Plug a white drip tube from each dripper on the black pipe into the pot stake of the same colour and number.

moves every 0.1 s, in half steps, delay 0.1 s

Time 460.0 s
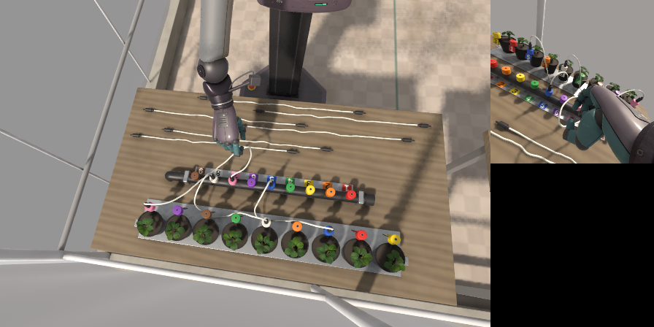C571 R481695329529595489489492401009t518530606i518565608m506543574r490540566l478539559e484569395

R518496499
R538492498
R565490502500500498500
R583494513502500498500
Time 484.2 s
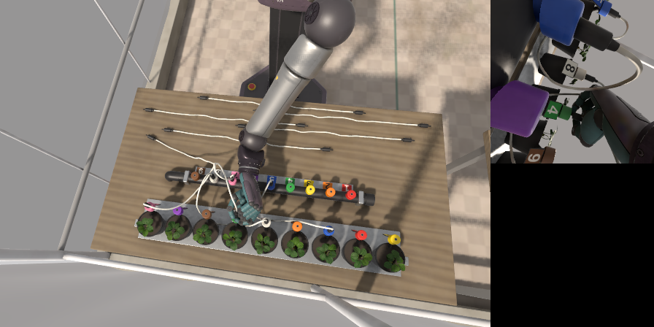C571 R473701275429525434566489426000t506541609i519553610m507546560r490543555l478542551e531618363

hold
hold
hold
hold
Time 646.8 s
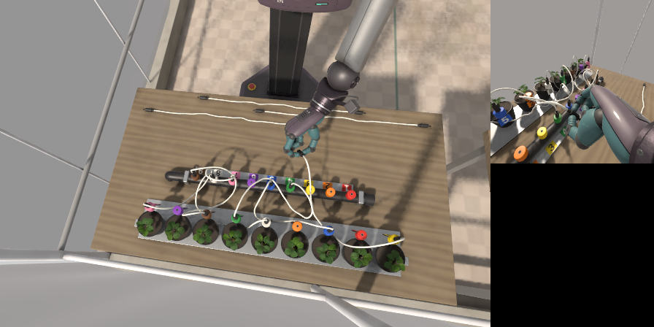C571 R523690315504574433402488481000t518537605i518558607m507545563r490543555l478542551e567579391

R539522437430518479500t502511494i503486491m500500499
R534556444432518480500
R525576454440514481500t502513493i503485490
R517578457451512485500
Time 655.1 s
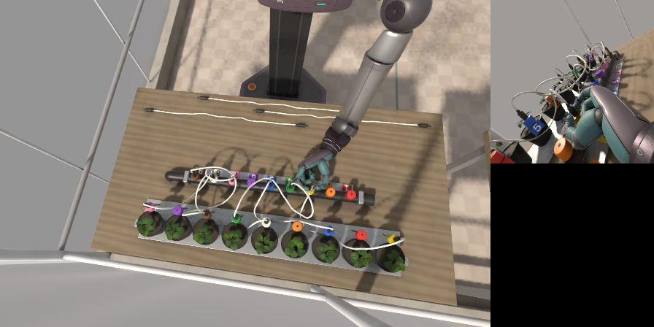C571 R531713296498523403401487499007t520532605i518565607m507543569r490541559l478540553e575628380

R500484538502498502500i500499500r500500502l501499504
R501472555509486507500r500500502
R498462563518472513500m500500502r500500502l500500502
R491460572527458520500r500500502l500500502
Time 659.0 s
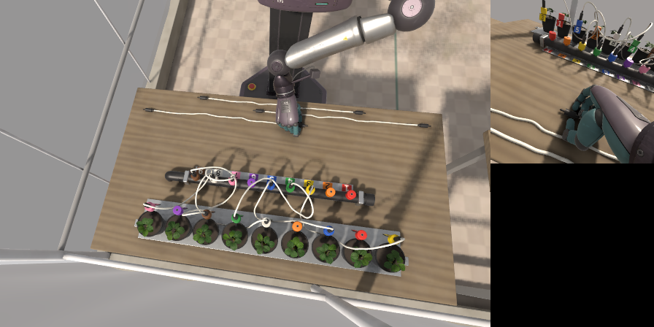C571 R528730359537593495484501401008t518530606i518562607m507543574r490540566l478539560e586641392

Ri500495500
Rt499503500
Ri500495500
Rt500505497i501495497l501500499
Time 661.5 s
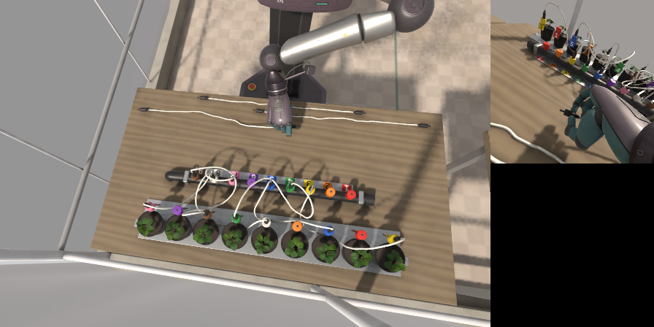C571 R514716350518598488496489401001t518536606i519557608m507546561r490544554l478542550e584643391

R403434438479478544500t503520487i504481487e466542479
R404434440479478544500t503523485i504478485e455544475
R404436440479478544500t504525482i506476482m500500501e450522463
R404436440479478544500t504528479i506474479e442504454
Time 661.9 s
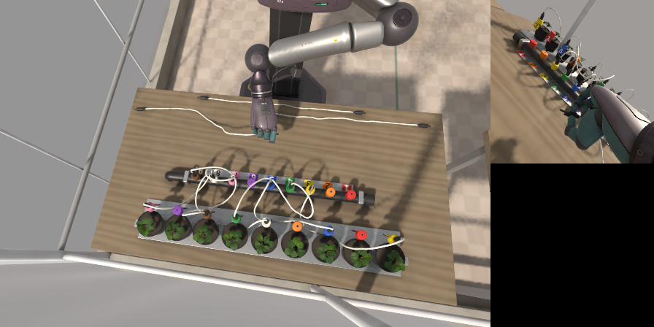C571 R496705338494597477514478404000t518536606i519556608m507545562r490544555l478542551e577650387

R401436439479478544500t505530476i507473476
R401436439477478546500
R401440439477476548500i507472476
R401442439475474548500e425542471
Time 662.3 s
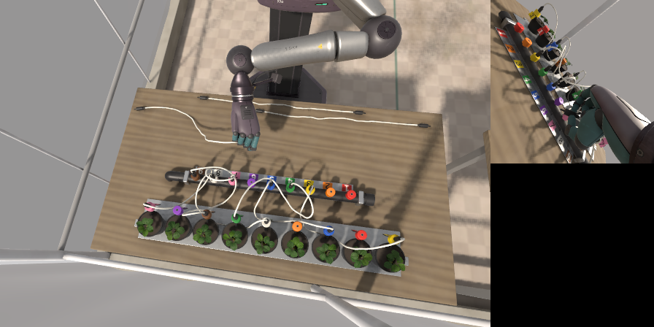C571 R479694327473589462534472410000t518537606i518557608m507545562r490544555l478542551e566652379

R401448437476474550500e419544474
R401454435475476548500e415542477
R402466428477478544500e411532476
R403478422480480540500e405520475
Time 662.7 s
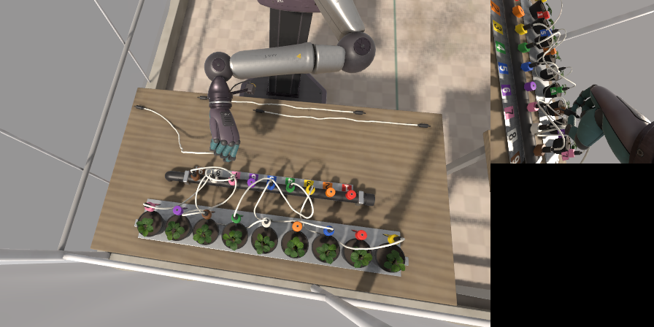C571 R461685314457572446555474421000t518537606i518557608m507545562r490544555l478542551e552658374

R403494414480480540500e404500471
R405506410479478544500e399500475
R406516405477476546500e392508485
R408520407477476546500e386520496
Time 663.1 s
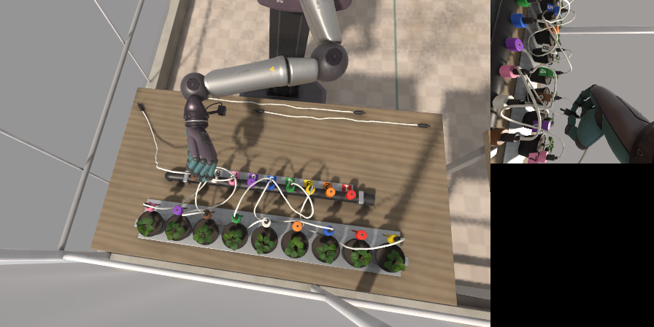C571 R442685295448550430573482434000t518537606i518557608m507545562r490544555l478542551e534659370

R420528417480480540500
R434534429483484533500
R455538448488488524500
R472536466490492516500
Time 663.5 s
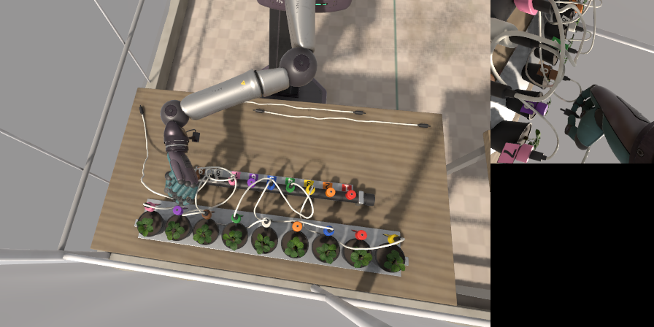C571 R432690284448534422581491442000t518537606i518557608m507545562r490544555l478542551e517662370

R487524484
Rt504527479i507472477
Rt503524483i506475481m500501499r500500499l500500499
Rt502520486i505478484m500501498r499501498l500501498
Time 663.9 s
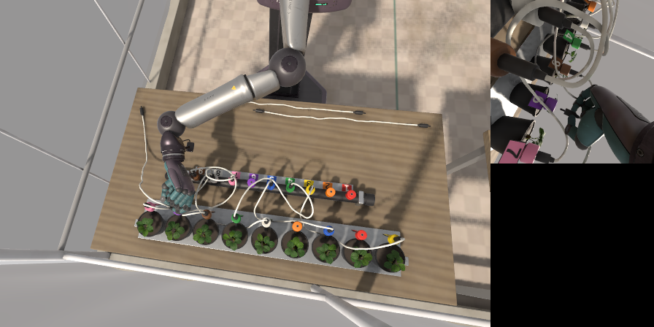C571 R430693281448531420582492443000t518537606i518557608m507546562r490544555l477542550e513663371

Rt502516490i504482488
Rt501514491i503484490l501500500
Rm500499501r500500501
R500498500500500502500
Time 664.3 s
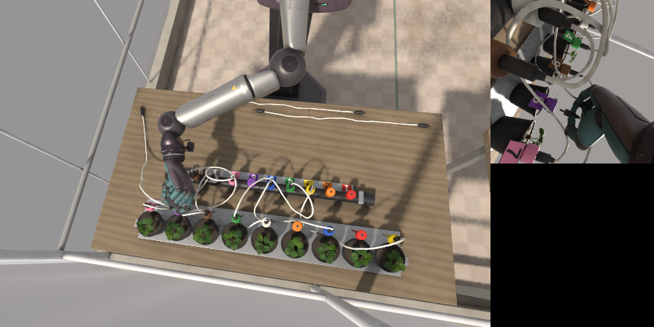C571 R430693281448531420582492443001t518535606i519556608m507546561r489544554l478543549e513663371

hold
hold
hold
hold
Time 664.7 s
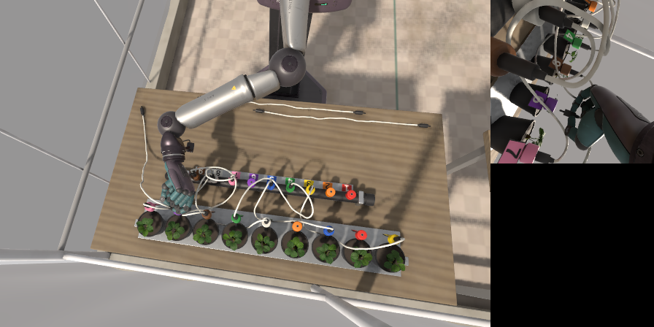C571 R430693281448530420582493443000t518535606i520556608m507545562r490544555l478543550e513663371

hold
hold
R503498504m500500501r500499501l500499501
hold
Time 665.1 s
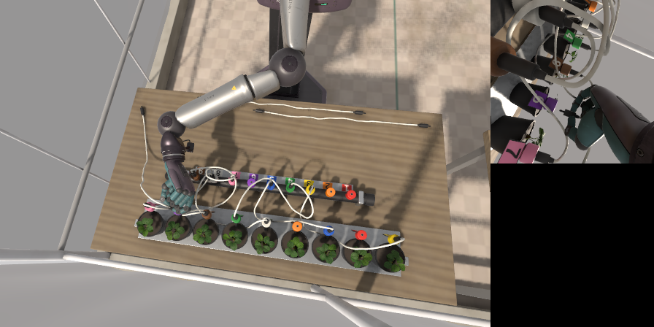C571 R430693281448530420582493443000t517535606i520556608m507545562r490544555l478542550e513663371

hold
hold
hold
hold
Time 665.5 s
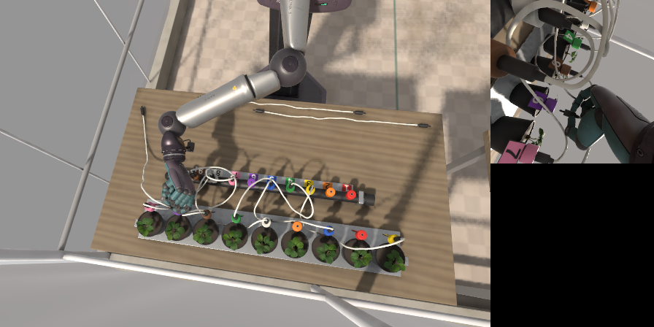C571 R430693281448530420582493443000t517535606i520556608m507545563r490543556l478542551e513663371

hold
hold
R500502500495500497500
R502506500493500495500
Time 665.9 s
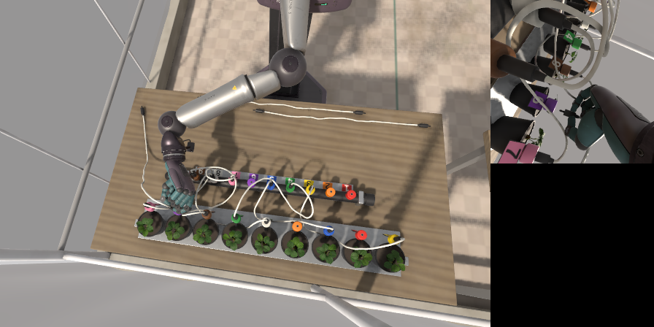C571 R430693281448530420582492443000t517535606i520556608m507545563r490543556l478542551e513663371

R502508502493500493500
R502508502493500495500
R502508502495500497500e495492497
R502510502e495488495
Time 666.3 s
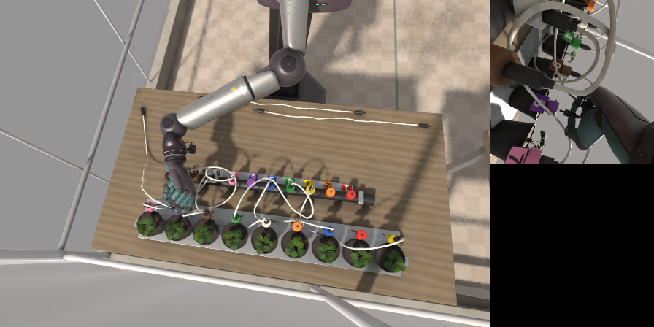C571 R431695281449529419582487444000t517535606i520556608m507545563r490543556l478542551e513663371

R502510502
R502510502
R500510502
R500512500t503517490i503483489l501500500
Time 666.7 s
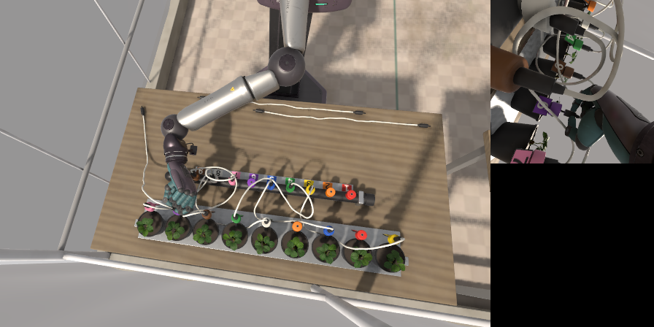C571 R431696281449528419582487444000t516535606i520556608m507545563r490543556l478542551e512662371

Rt504520488i504480487
Rt504523485i504478484
Rt505525483i506476482
Rt506527480i507474479
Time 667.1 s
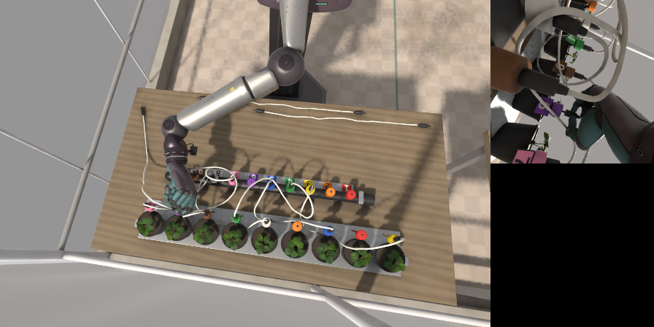C571 R431696281449529419582487444000t516536606i519556608m507545563r490543556l478542551e512662371

Rt507529477i507472475
hold
R503508504498500500500
R503510504496500501500
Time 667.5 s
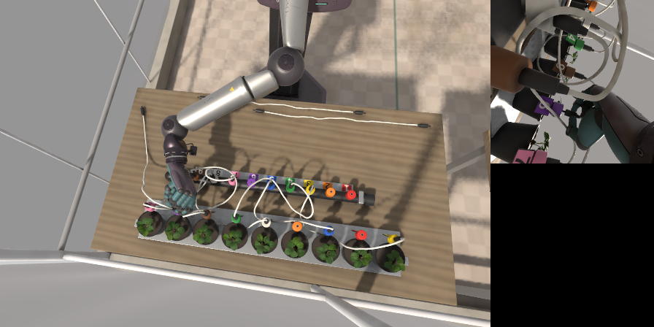C571 R431696281449528419582487444000t516537605i519557608m507545563r490543556l478542551e512662371

R503518506494500499500
R501524504493498495500e486498502
R501528504493488491500e458492503
R498530502494476491500
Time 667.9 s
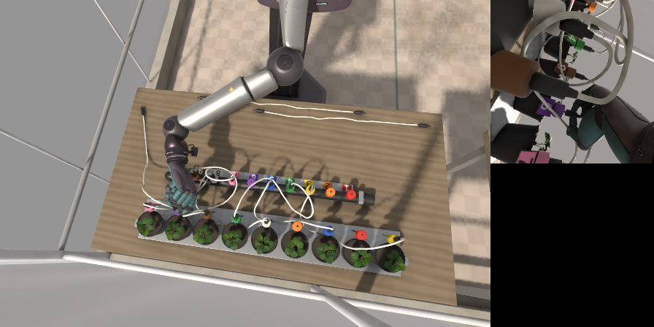C571 R431698281451526417582482446000t514537605i518557608m507545563r490543556l478542551e510661371

R497532505497464492500
R495530505499458494500
R495528505501456496500
R495528507502458498500
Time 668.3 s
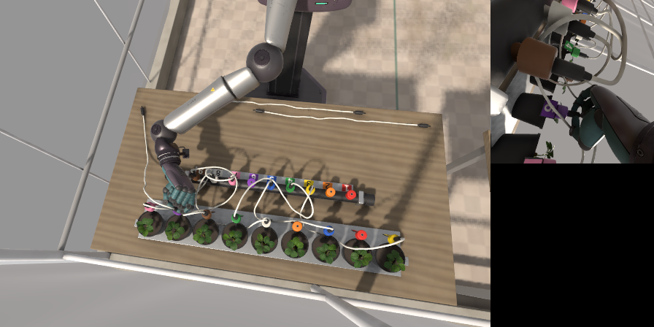C571 R431700280475526407592478469000t511539604i519558607m507545563r490543556l478542551e492661375

R497520507500470500500
Rt511526480i507470476
hold
hold
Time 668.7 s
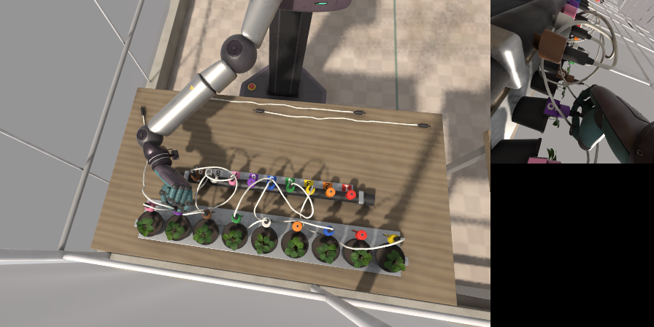C571 R431700281484525405595477478000t511540604i518559607m507545563r490543556l478542551e480660381

hold
R501512504
R500504502
R500498502
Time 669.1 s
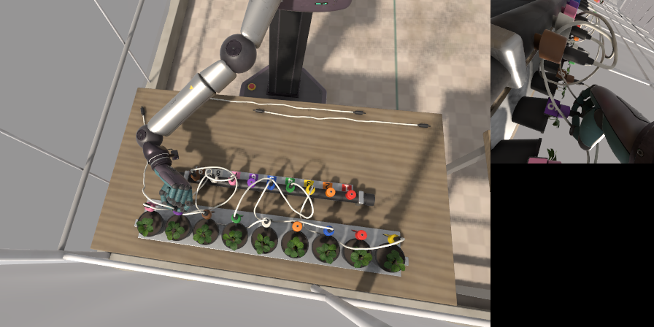C571 R431700281484526405595477478000t511540604i518559607m507545563r490543556l478542551e481659380

R500494502
R500494502500500502500
hold
hold
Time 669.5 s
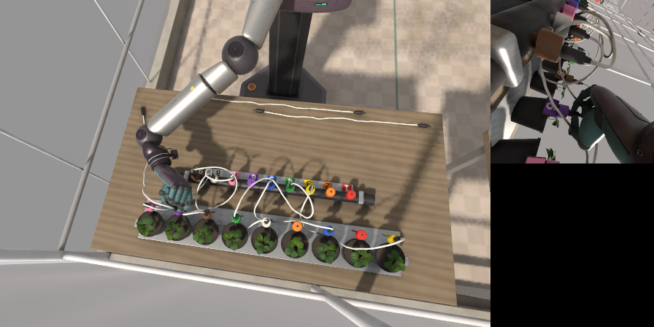C571 R431699280484526405595478478000t513539604i519558607m507545563r490543556l478542551e482659379

R500496502
hold
Ri507470477
Rt508520487i505476484m500499503r500499502l500499501
R500498502t506505498i501492495m500499506r500499504l501498505
Rt505492503i499505500m500498508r500497507l500499505
